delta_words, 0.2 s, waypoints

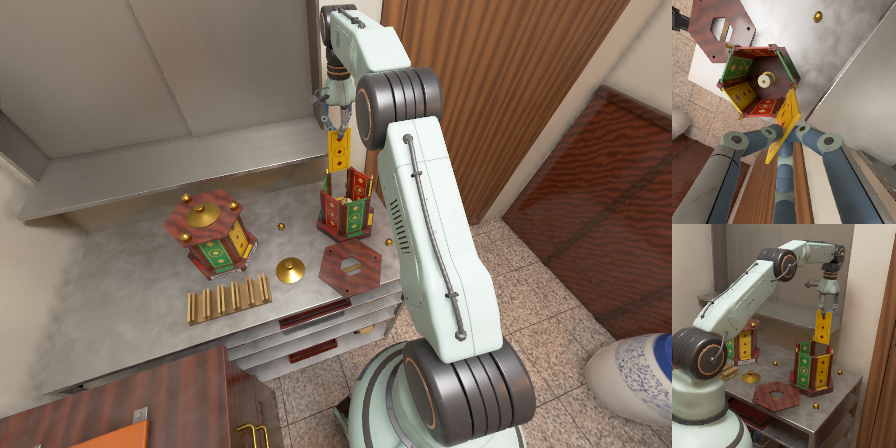R 10 435 689, 1 100 -6, -33 6 94, 1, tips 0 -10 147, 6 5 145, -5 5 146. Base. Head -34 51. Camera 756, 0 78 62, 100 0 0

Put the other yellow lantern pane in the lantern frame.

R down 9 open 1t500515492i485490490m515490489 B500500500 E501500
